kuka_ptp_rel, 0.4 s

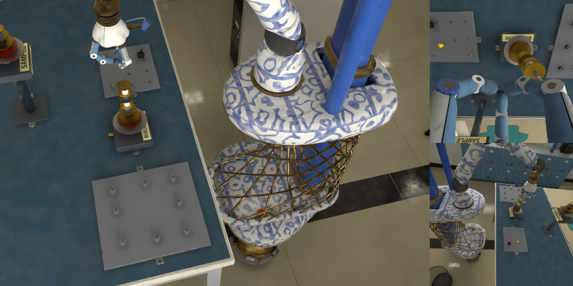R joints -31 27 -49 93 21 69 -82, 524 -39 1050, 1 -1 -100, 49 87 0, 10, tips 0 -15 132, 11 7 132, -10 6 132. Torso joints 531. Base. Camera 531 942 2028, -17 -55 -82, -97 25 3

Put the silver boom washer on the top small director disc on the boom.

PTP_REL {A1 -8.34, A2 -2.33, A3 -1.44, A4 0.82, A5 -1.56, A6 1.11, A7 7.29}
GRIP(0.0)
